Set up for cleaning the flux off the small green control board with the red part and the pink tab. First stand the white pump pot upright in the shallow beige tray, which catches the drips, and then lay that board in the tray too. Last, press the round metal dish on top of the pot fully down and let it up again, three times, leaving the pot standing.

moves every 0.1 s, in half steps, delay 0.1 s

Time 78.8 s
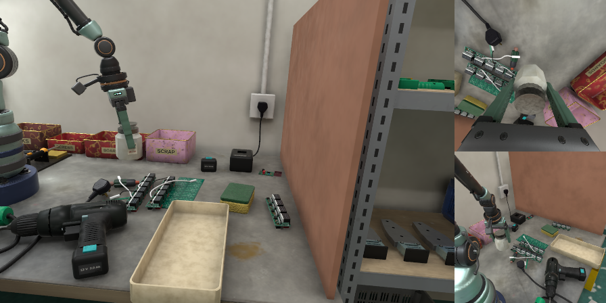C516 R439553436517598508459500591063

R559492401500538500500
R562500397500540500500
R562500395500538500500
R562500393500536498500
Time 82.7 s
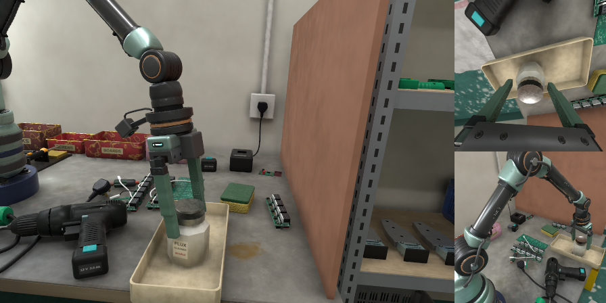C516 R488561355518598493538500593076

R510420535494466499500
R523452553489446496500
R531486564485432494500
R536504571483426495500
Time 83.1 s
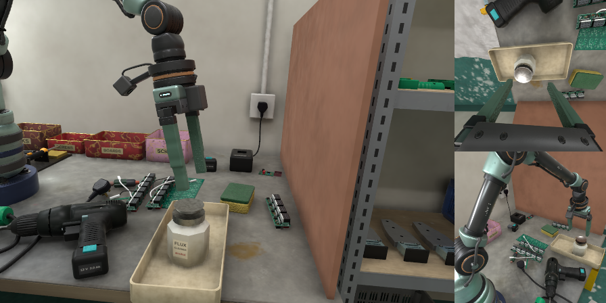C516 R490546362521597493516504599076

R536508573481426495500
R538510575481426495500
R538510575481426493500
R538510575478426491500
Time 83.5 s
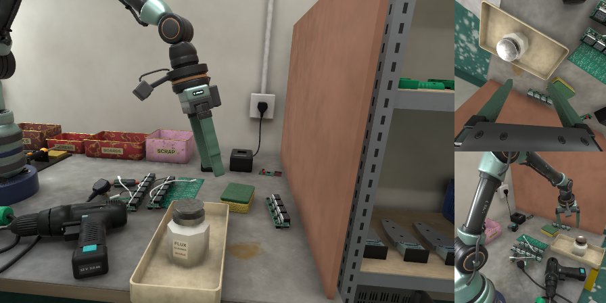C516 R498547376529596494463517591076

R537510577478426491492
R537510577476426492500
R537510577476426492493
R537510577474428490500
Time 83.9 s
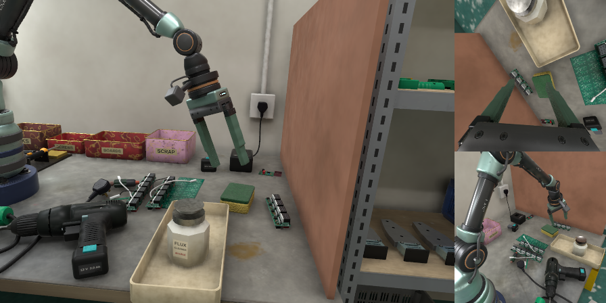C516 R505549390536593496427531562068

R537510579474428488493
R537510579474428488500
R539508579472428488494
R539508579471430486500
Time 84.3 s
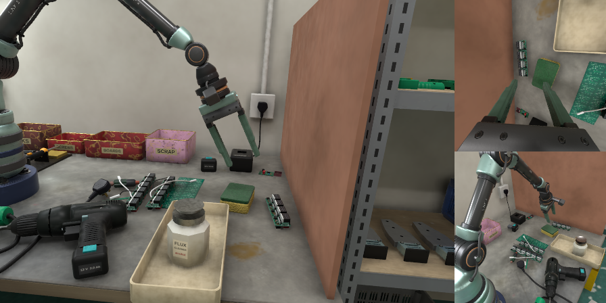C516 R513552408545589501411545503054

R537510581469430485494
R537510581469430485500
R537510581467432483500
R538508583467432483500
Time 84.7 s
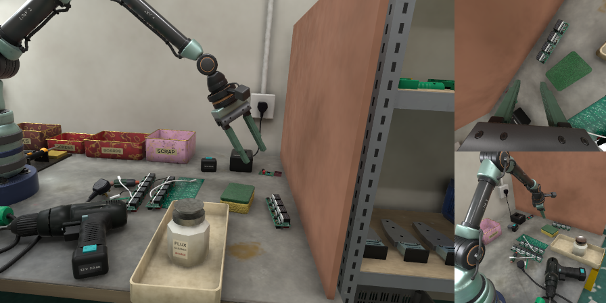C516 R521554424551585507428548450042

R538510583467434481500
R540512583466434479500
R542516582466436479500
R545530576469444481500
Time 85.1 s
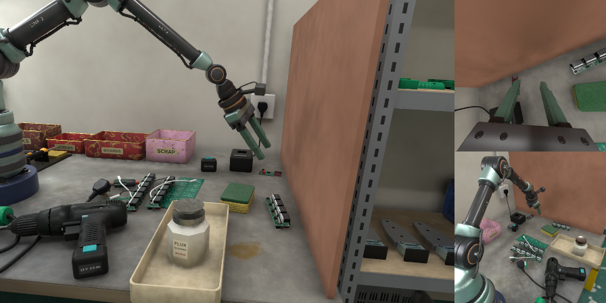C516 R529556441558581514468538413042

R542544562475456484500
R537552543484474490500
R530550525493488495500
R522540513
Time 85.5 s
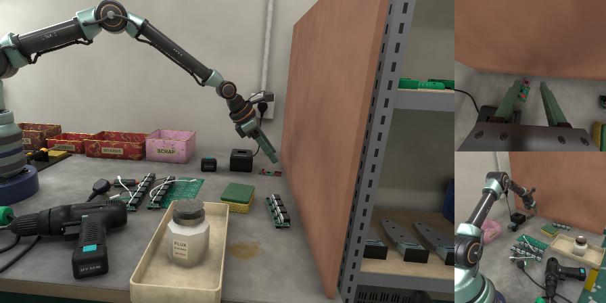C516 R538564454561577518502522402042

R513530506
R506516501500500500500
R502506500
hold
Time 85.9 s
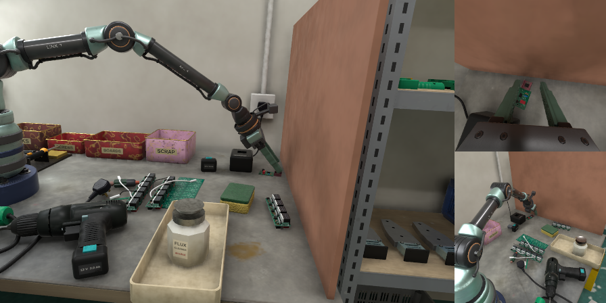C516 R541571456561577519504521402042

hold
R506506511
R511514520500500502500
R509520519501500504500
R506522509
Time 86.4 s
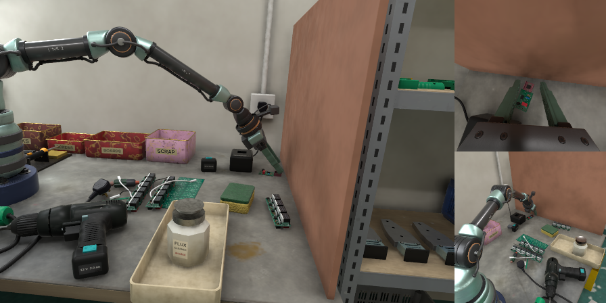C516 R543572458561577519504521402042

R503520506
R502514502
R500508500
R500506500500500500473
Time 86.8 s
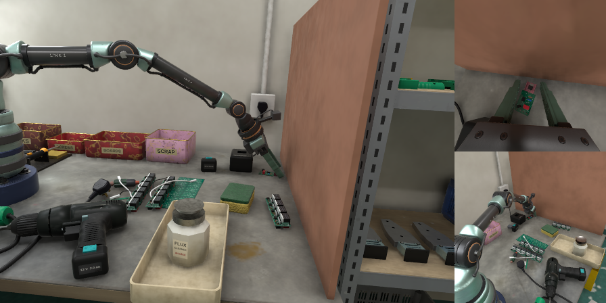C516 R543576459560578519503521402042

hold
hold
R500502502
hold
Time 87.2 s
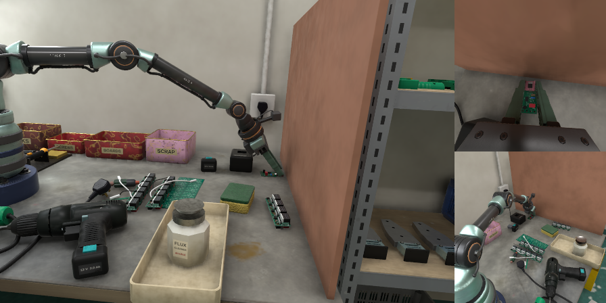C516 R544576459560578519503521402021

hold
R498484500500500500492
R498460500
R497432496
R492422487500502500500
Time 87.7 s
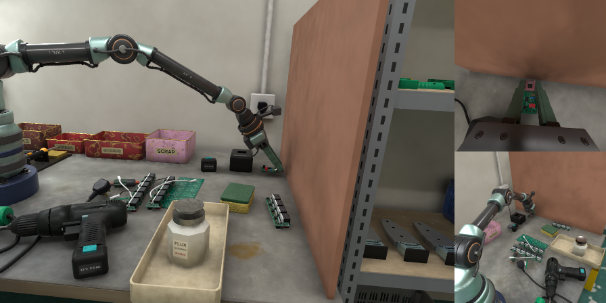C516 R543571459560578519503522402021

R477432459500506500500
R461452431500510500500
R449476411500512500500
R446492401500514502500
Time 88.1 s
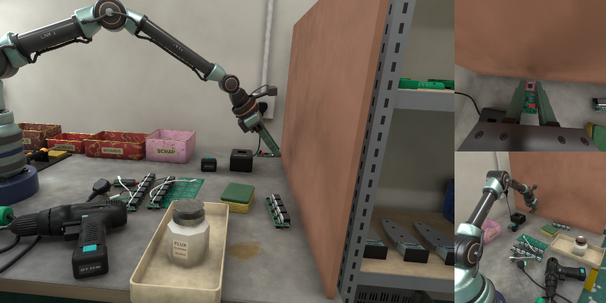C516 R538558449561577517499522402021

R443502396498514502500
R442502394498516500500
R442502394500516500500
R444502394500518502500
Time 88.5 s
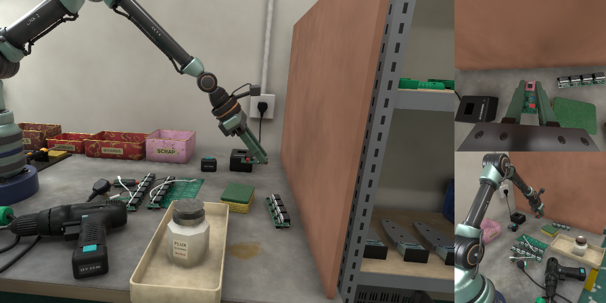C516 R525558428563577510488522403021

R444502394500518502500
R442502394500520500500
R442502394500520500500
R444500394500522500500
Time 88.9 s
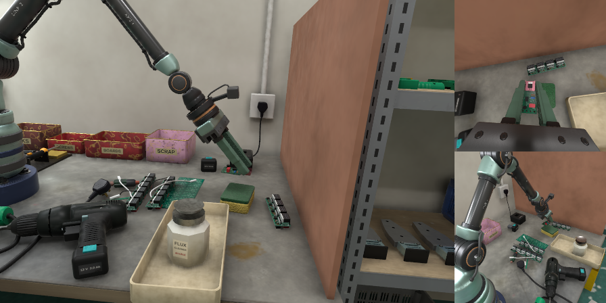C516 R513558407563577501475522406021

R444500392500522502500
R442502392498522502500
R446512401498522500500
R453524412500520500500
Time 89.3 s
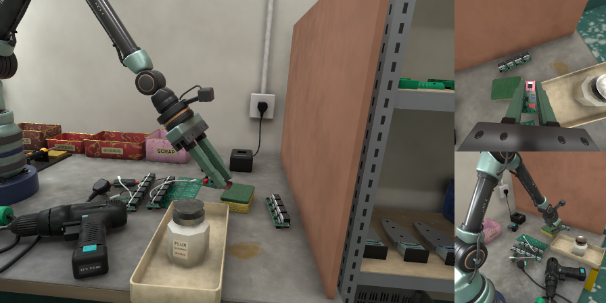C516 R502558385562578491461522411021

R467542436500514500500
R482552464500508500500
R491548483
R497536494
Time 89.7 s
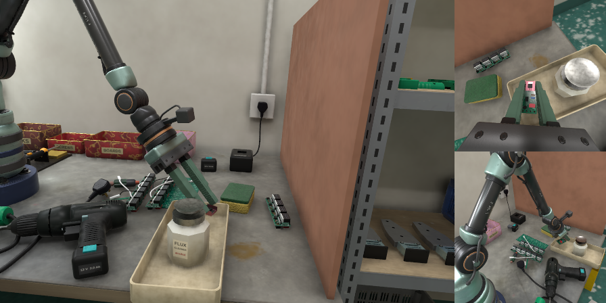C516 R496567375561578486453522415021

R500520498
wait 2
R500500502
hold
R500508500
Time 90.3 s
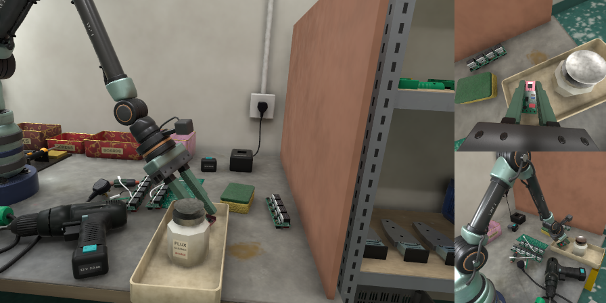C516 R496571374561578486453522415021

R500516500
R500520500
R500518500
R500512500
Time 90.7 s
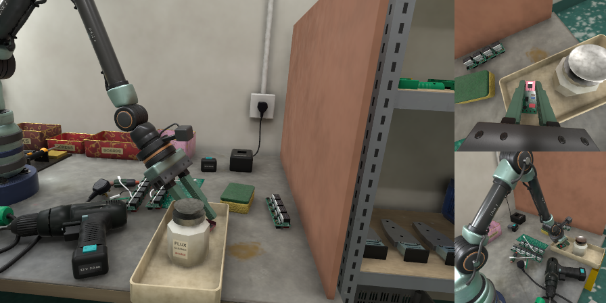C516 R496574374561578486453522415021

R500508500500500500512
hold
hold
hold
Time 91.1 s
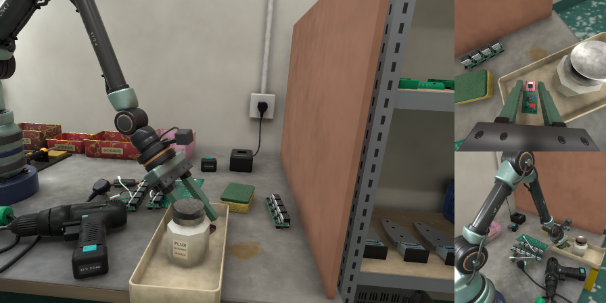C516 R496575374562577486453522415033

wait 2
R500486500
R500464500
R500440500500500498500
R498426498
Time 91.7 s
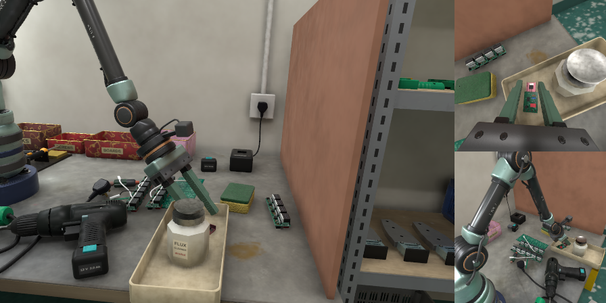C516 R496570374562577486453522415033

R488414490499502496500
R478410479499506496500
R462430464499510494500
R449458449497514494500
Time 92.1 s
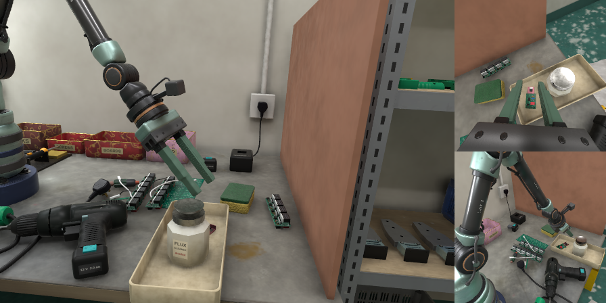C516 R493552371563575483451523416033

R447478450497514494500
R454488455499514496500
R466494465499510496500
R475496474498508498500
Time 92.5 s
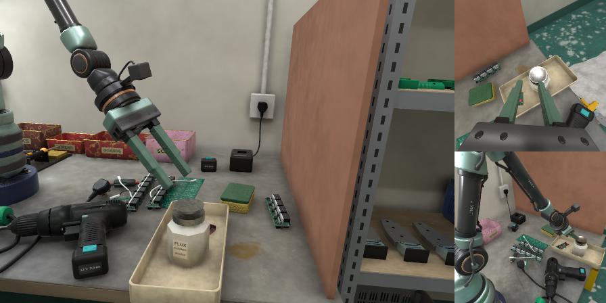C516 R482548362564573476443524421033

R487496484
R495500493500502500500
hold
hold
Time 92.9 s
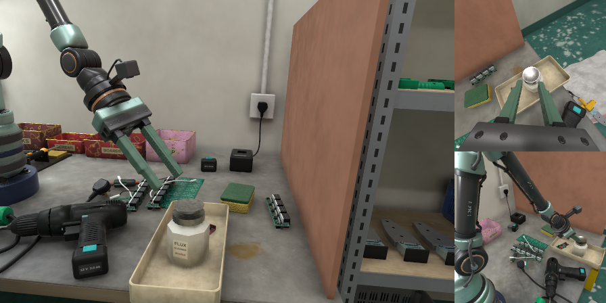C516 R480547359564572474442524422033

R513502494500500500467
R528504487
R540508481
R542510481
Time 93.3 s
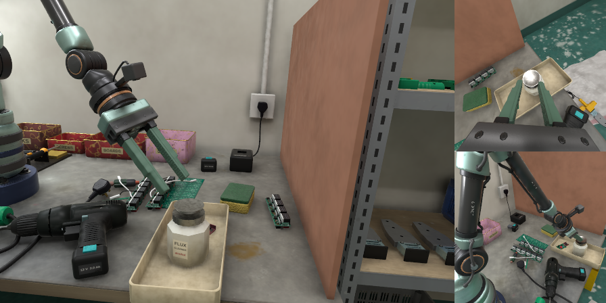C516 R484548358564572474442524422033

R532516485
R519522491
R508526497
R502528500
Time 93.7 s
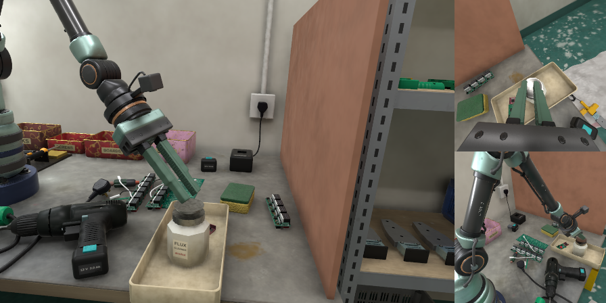C516 R490552355564572474442524422000

R498528500
R496528503
R494526503
R494522503
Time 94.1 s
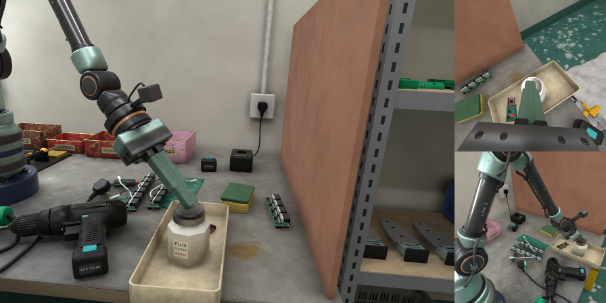C516 R490555355566571473442524422000

R496512501
R496500503
R498488502
R498484500
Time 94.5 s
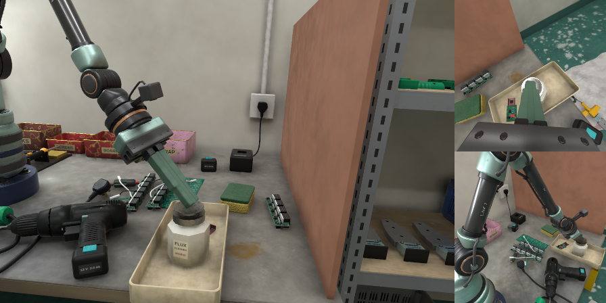C516 R490554355565571474442524422000

R500488500
hold
R500508502
R498524502
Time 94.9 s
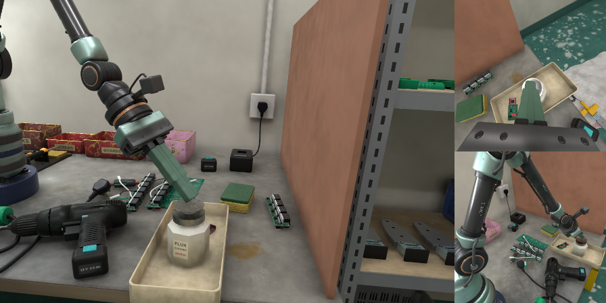C516 R490552355564572474442524422000

R496530501
R494530501
R492526503
R494522503
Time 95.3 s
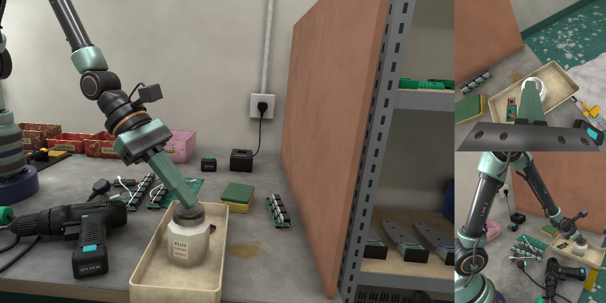C516 R490555355566571473442524422000

R496512501
R496500501
R496488501
R498484500
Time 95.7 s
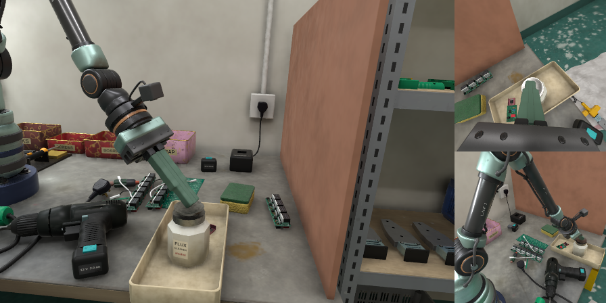C516 R490554355565571474442524422000

R498488500
hold
R500510500
R498524500
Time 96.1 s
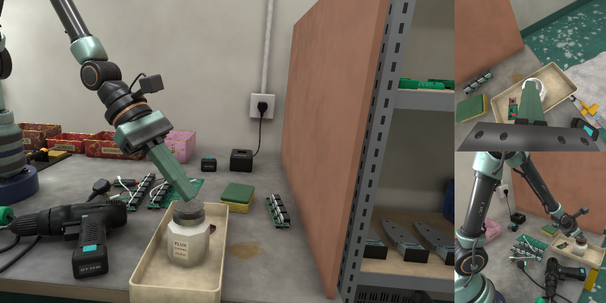C516 R490552355564572474442524422000

R496530501
R494530503
R494524503
R494524503
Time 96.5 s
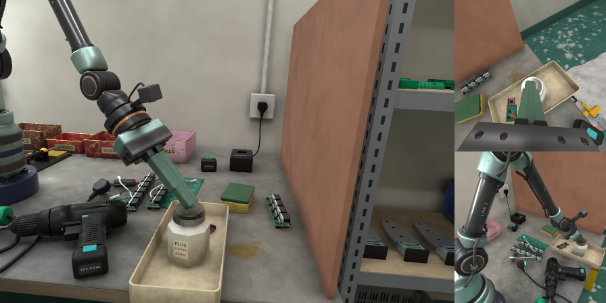C516 R490555355566571473442524422000

hold
hold
R494512503
R494498503
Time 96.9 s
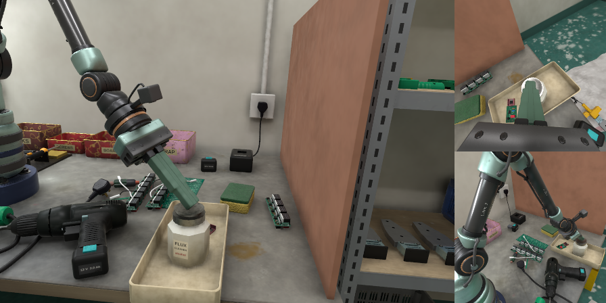C516 R490555355566570473442524422000

R496482503
R492470503
R483454507
R472444513500500500540
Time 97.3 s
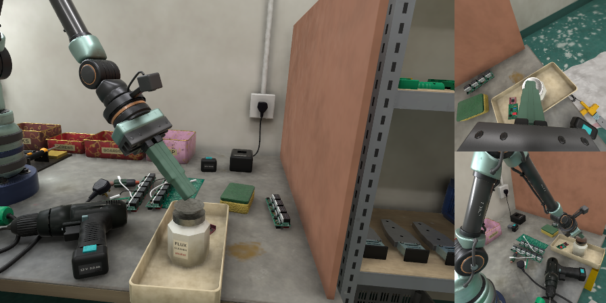C516 R489550355564572474442524422000

R458446517500500500540
R451456520500500500540
R453466520500500500540
R460474517500500500540
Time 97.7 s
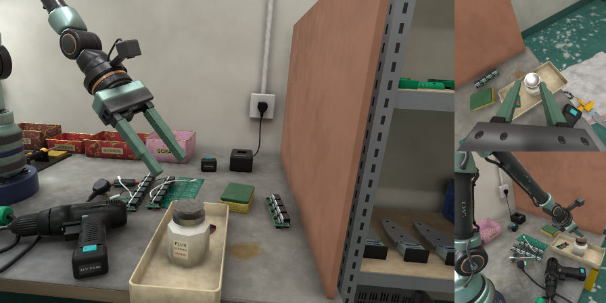C516 R480539359564572474442524422054

R470482513
R477488510
R489494506
R496498503
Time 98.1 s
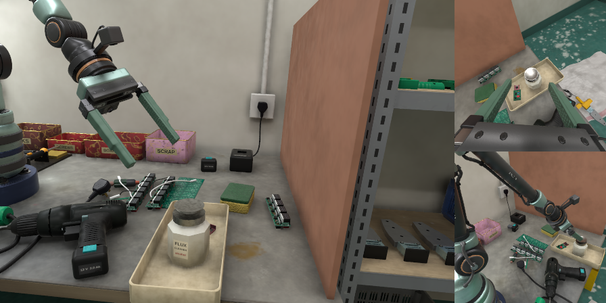C516 R474535361565572474442524422080

hold
hold
hold
hold
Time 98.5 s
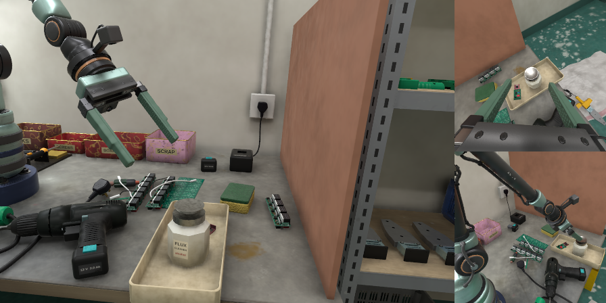C516 R474535361564572474442524422080

hold
hold
hold
hold
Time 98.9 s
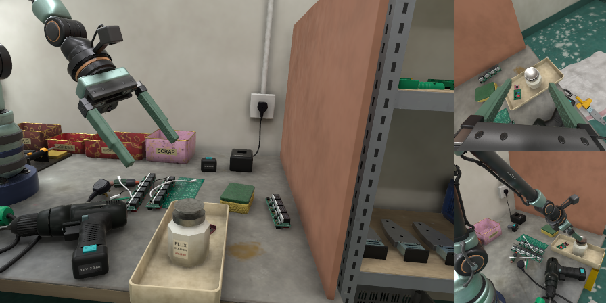C516 R474535361564572474442524422080

done
